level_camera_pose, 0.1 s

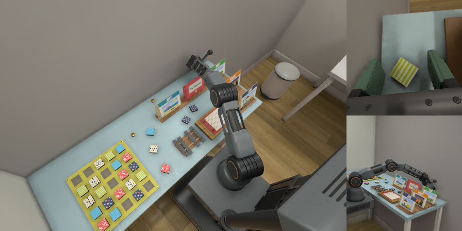R 242 880 886, 47 70 54, 75 0 -66, 71. Base. Camera 920, 4 86 50, 100 -5 0
R561720471547570554575500434071 B500500500

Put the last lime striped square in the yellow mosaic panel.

R560722472
